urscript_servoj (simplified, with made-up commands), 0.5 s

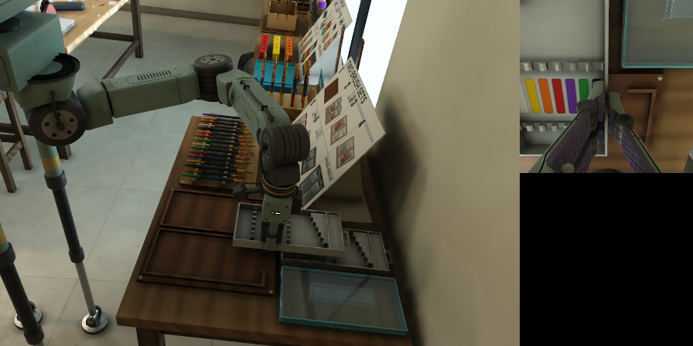R joints -35 95 83 102 -96 -96 -68, 709 -141 870, 1 0 -100, 0 -100 0, 2. Torso joints 618. Base. Camera 661 -756 1517, 1 79 -61, 99 6 10
servoj([-0.6102, 1.6625, 1.4434, 1.7812, -1.6789, -1.6717, -1.1794])
rq_move(251)
set_torso([0.618])
set_base([0.000, 0.000, 0.0000])

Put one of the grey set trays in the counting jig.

servoj([-0.7318, 1.6553, 1.3875, 2.1850, -1.7488, -1.6705, -1.4667])
rq_move(255)
set_base([0.000, 0.000, 0.0001])
